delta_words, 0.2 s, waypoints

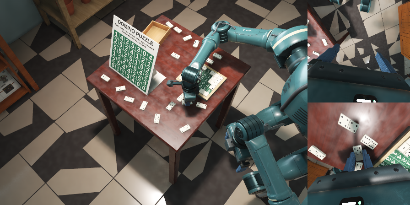R 112 1129 661, 0 100 0, -6 0 100, 23. L 239 920 325, 0 100 0, 18 0 -98, 110. Base. Camera 1879, -4 86 50, 100 4 0

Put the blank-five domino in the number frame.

R right 24 up 24 away 81 ccw 19 close 10 L right 0 B500499500
